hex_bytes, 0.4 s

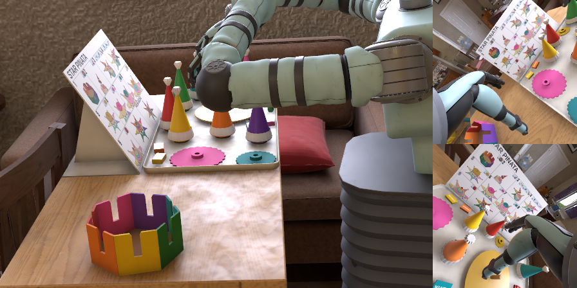R -30 517 1839, -2 100 0, -99 -2 15, 81, tips 13 -10 103, 18 89 104, 3 90 105. L -33 482 1534, 0 100 0, 97 0 -26, 81, tips 13 10 103, 18 -89 104, 3 -90 105. Base. Camera 716, -3 38 92, 100 7 0

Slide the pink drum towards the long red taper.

8DD84778F8477FD71D0008008008008008008008008008008058037FF800800800000800800800800800800800800800800800800
